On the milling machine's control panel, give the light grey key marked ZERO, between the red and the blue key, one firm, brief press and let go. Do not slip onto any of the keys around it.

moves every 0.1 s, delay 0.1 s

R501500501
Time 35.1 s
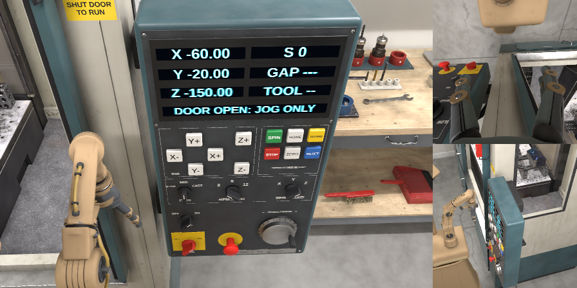C542 R439683387500600500400500497106t500437622i510562623m490562623e441658344

Rt500506503i500497501m500497501
Rt500527508i500483506m500483506
Rt500555507i500465509m500465509
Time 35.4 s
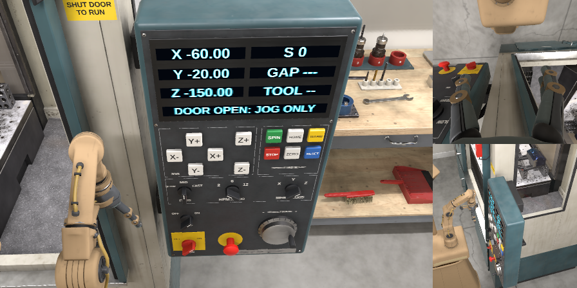C542 R439683387500600501400500497106t500440624i510561624m490561624e441658344

Rt500576493i500455506m500455506
Rt500573479i500459502m500459502
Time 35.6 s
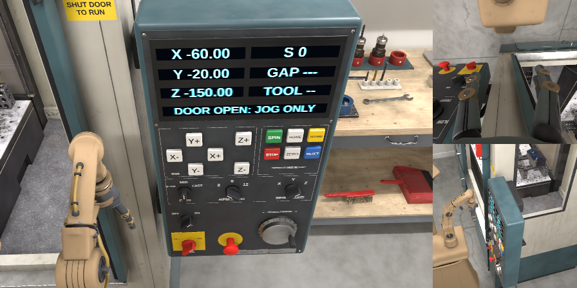C542 R439683387500600501400500497055t500472631i510542630m490542630e441658344

hold
Rt500519489i500494500m500494500
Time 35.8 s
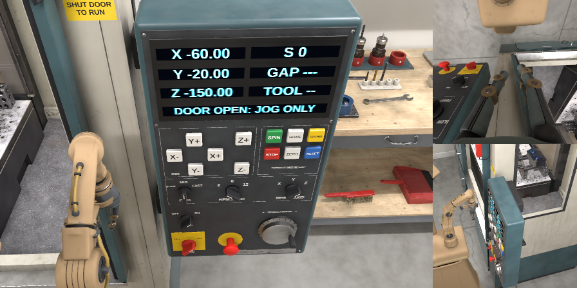C542 R439683387500600501400500497000t500516621i510519632m490519632e441658344

Rt500508495i500495499m500495499
Rt500503497i500486491m500486491
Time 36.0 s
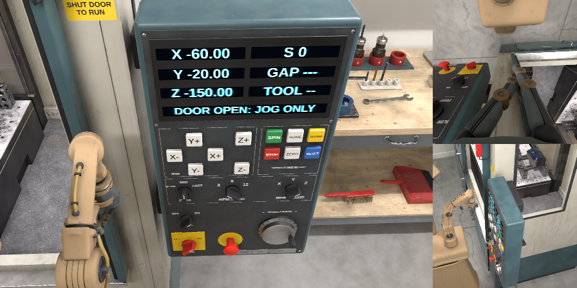C542 R439683387500600501400500497000t500519620i510520632m490520632e441658344

Rt500492501i500485477m500485477
Rt500484501i500491464m500491464
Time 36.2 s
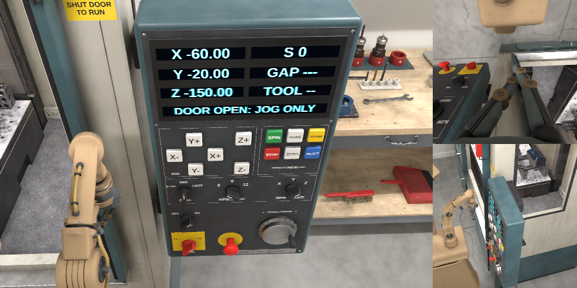C542 R439683387500600501400500497000t500518621i510518631m490518631e441658344

Rt500485501i500497466m500497466
Ri500500480m500500480
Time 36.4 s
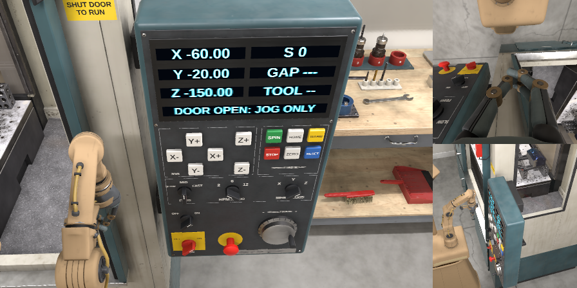C542 R439683387500600501400500497000t500516618i510507614m490507614e441658344

Rt500485508i500498485m500498485
Rt500484511i500498489m500498489
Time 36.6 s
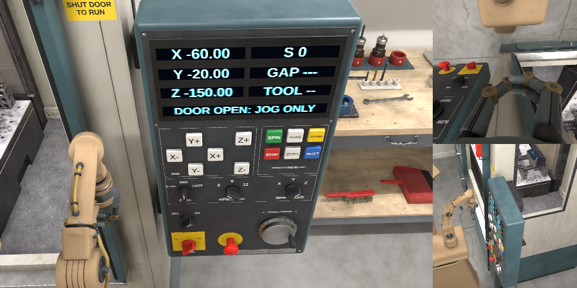C542 R439683387500600501400500497000t500522606i510512603m490512603e441658344

Rt500485511
R507499501502501501500t500483513i500498490m500498490
R515496502506504502500t500482514
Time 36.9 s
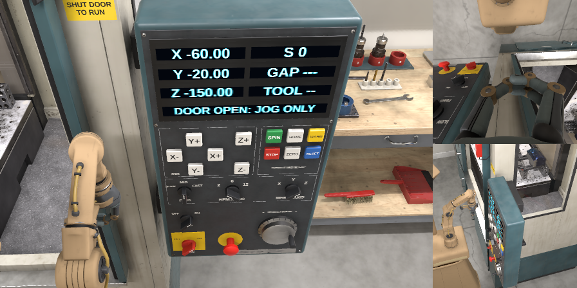C542 R440683387500600501400500497000t500522604i510513601m490513601e441658343

R525493502510507502500t500481515i500498491m500498491
R533491502514509502500
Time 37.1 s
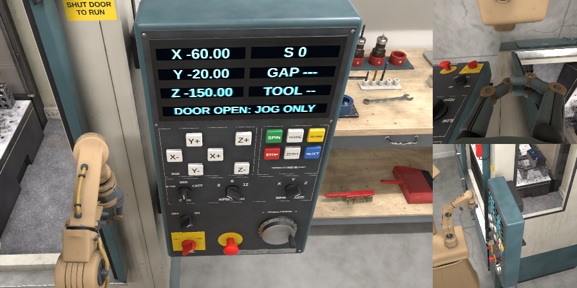C542 R444682387498600507400498501000t500522604i510513601m490513601e441658341

R536490502516509503500i500498491m500498491
R537489502516510503500
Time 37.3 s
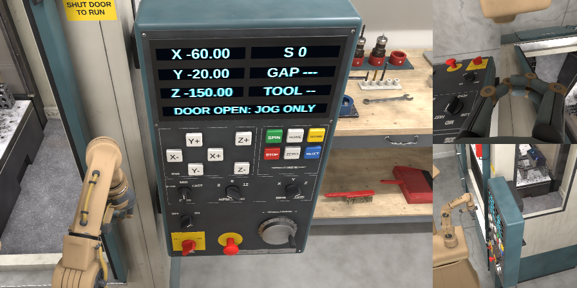C542 R451680387496598518400495508000t500522603i510514601m490513601e441657337

R538489503516510502500
R538490503516510502500i500499491m500499491
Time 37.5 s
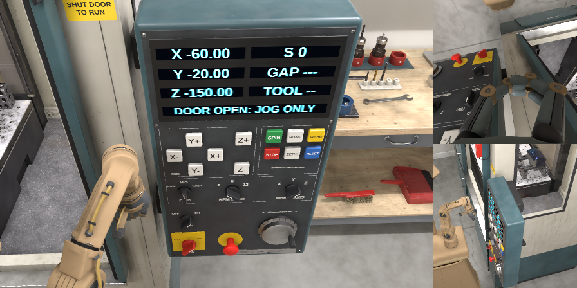C542 R459677388495595531401491514000t500522603i510514600m490514600e440657336

R537490503516511503500
R537490503516511503500t500480516
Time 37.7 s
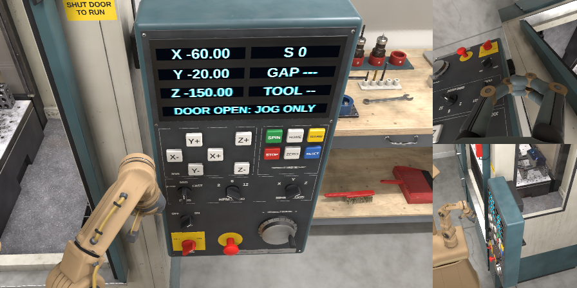C542 R467675389496590543403486520000t500523603i510514600m490514600e440657337

R537490503516510502500i500499492m500499492
R537490503516510502500i500500492m500500492
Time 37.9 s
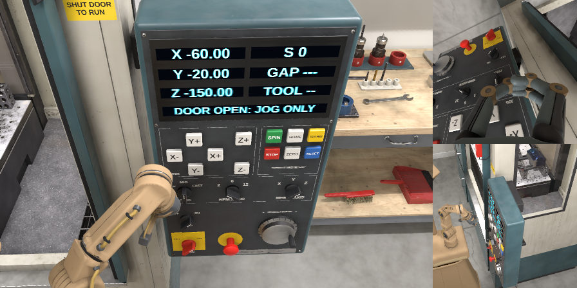C542 R473673389497586551405482525000t500523603i510514600m490514600e441657337

R537490503516510503500
R538490503516511503500t500479517i500500492m500500492
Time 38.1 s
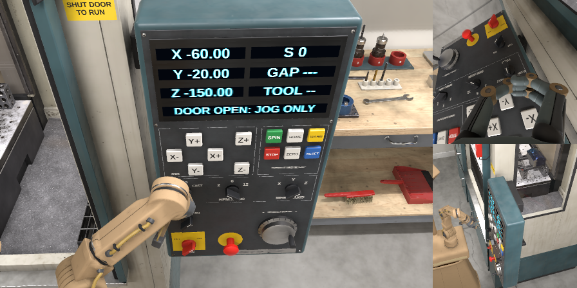C542 R483670390500577564408475530000t500523602i510514600m490514600e444658339

R538491503516511502500i500500492m500500492
R537491504516511502500i500501492m500501492
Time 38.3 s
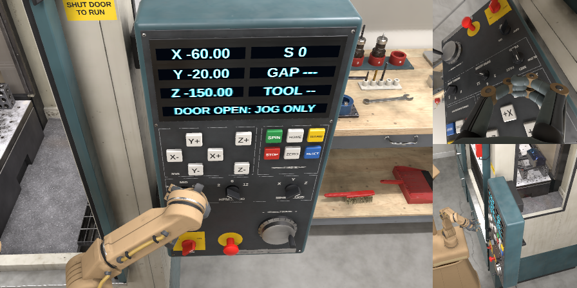C542 R491667391503569572411469534000t500523602i510515599m490515599e447658339

R536490504516511503500t500479518
R536490504516510503500t500475520
